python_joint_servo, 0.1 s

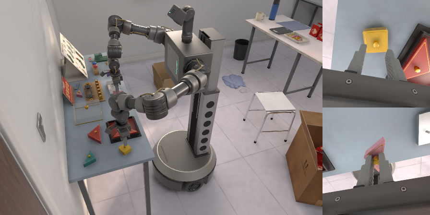R joints 108 18 -116 109 -65 9 -2, 486 -143 126, 0 0 -100, 3 -100 0, 12. L joints 98 40 -113 101 -71 3 -20, 521 307 80, 0 0 -100, 17 -98 0, 37. Torso joints 669. Base. Camera 589 1271 1096, -22 -74 -63, -96 29 0
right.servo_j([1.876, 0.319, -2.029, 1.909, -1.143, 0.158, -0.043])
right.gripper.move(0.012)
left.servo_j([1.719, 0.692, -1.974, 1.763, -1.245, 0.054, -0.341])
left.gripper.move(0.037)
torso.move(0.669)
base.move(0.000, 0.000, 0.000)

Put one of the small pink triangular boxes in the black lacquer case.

right.servo_j([1.868, 0.177, -2.001, 1.849, -1.135, 0.182, -0.040])
right.gripper.move(0.000)
left.servo_j([1.718, 0.695, -1.974, 1.763, -1.244, 0.054, -0.343])
